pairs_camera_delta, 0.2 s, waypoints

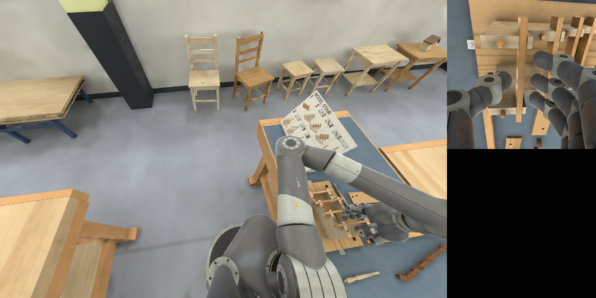R 538 296 620, -1 45 89, -14 -88 45, 23, tips 0 -24 176, 30 22 178, 0 22 178, -30 22 178. Base. Camera 867, 0 -54 -84

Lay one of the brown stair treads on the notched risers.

position x=+0 y=-11 z=-17 rotation rx=-0.1 ry=-0.2 rz=-0.2 grip=+1 thumb thumb_x=+0 thumb_y=+0 thumb_z=+0 index index_x=+0 index_y=+0 index_z=+0 middle middle_x=+0 middle_y=+0 middle_z=+0 ring ring_x=+0 ring_y=+0 ring_z=+0 | base forward=+1 left=+0 turn_left=+0.0
